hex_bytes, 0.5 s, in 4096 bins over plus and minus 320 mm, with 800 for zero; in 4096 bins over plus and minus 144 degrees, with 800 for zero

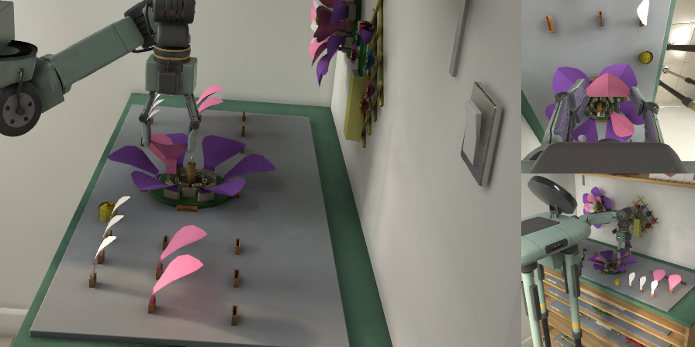R -124 529 1399, 0 100 2, -100 0 5, 69. Base. Camera 695, 3 39 92, 100 -8 0

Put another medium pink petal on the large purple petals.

6748DE8CE80780BAAF6D1800800800
